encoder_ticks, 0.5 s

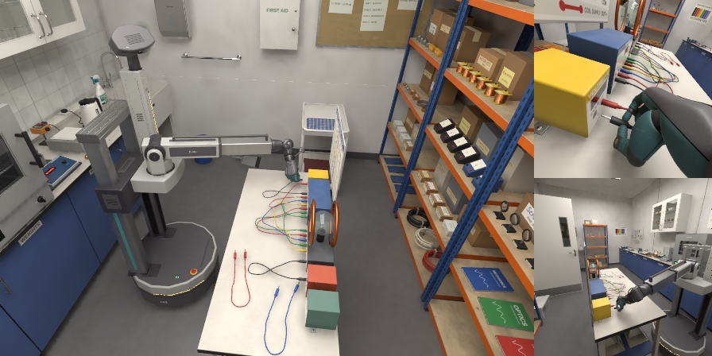R joints -14 86 276 -43 -83 125, 861 60 31, 41 -6 -91, -14 -99 0, 0, tips 17 37 104, 19 59 103, 7 32 70, -8 29 64, -17 31 57. Torso joints 611. Base. Camera 761 -1453 1152, -5 81 -59, 100 7 1
1888,3026,276,1555,1109,3469,0,17,37,104,19,59,103,7,32,70,-8,29,64,-17,31,57,611,0,0,2048

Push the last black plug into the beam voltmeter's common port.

1893,3035,307,1578,1037,3431,0,17,42,101,20,55,101,7,32,71,-8,29,64,-17,31,58,611,0,0,2048
